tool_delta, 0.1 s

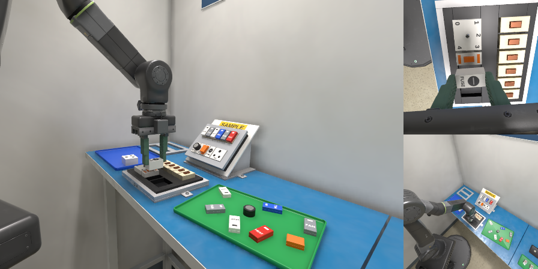R -126 171 559, 0 100 0, 74 0 68, 43. Camera 248, 1 17 98, 100 -4 0

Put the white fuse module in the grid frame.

R496498506500499504490
